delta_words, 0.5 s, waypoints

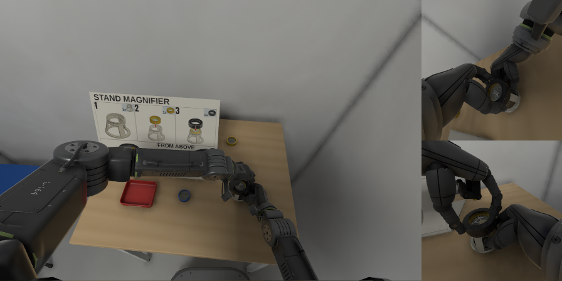R 111 696 284, -66 64 40, 51 -1 86, 11, tips 13 22 105, 12 55 106, 5 36 62, -8 34 56, -19 33 51. L 100 652 288, -1 100 -1, -93 -1 -37, 50, tips 16 -6 105, 20 -69 105, 5 -68 105, -9 -36 47, -18 -35 43. Base. Head 0 54. Camera 709, 0 81 59, 100 0 0

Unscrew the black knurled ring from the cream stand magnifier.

R left 1 near 1 tipaway 0 close 2t501500500i500497499m500501500r500500500l501500499 L left 3 away 5 tipaway 1 ccw 55 close 15t501458488i499521497m500519495r500500500l500500500 B500500500
